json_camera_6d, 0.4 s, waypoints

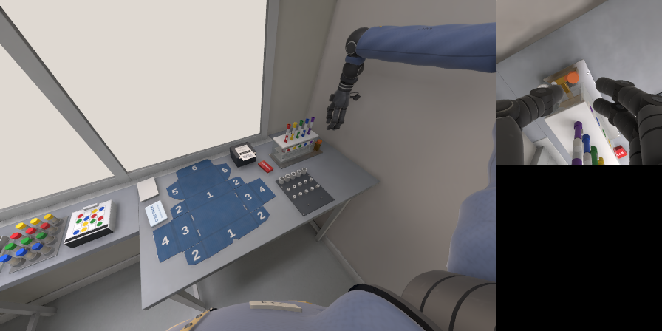R 440 -225 885, 0 70 72, -7 72 -70, 40, tips 0 -32 177, 15 30 178, -15 30 178. Base. Camera 668, -1 -71 -71
{"arm": {"position": [0.440, -0.225, 0.885], "rotation": [0.998, 0.047, -0.045, -0.065, 0.716, -0.695], "gripper": 0.040, "thumb": [0.000, -0.032, 0.177], "index": [0.015, 0.030, 0.178], "middle": [-0.015, 0.030, 0.178]}, "base": [0.000, 0.000, 0.000]}

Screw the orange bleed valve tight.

{"arm": {"position": [0.450, -0.260, 0.829], "rotation": [0.998, 0.042, -0.046, -0.063, 0.710, -0.701], "gripper": 0.040, "thumb": [0.000, -0.032, 0.177], "index": [0.015, 0.030, 0.178], "middle": [-0.015, 0.030, 0.178]}, "base": [0.000, 0.000, -0.001]}
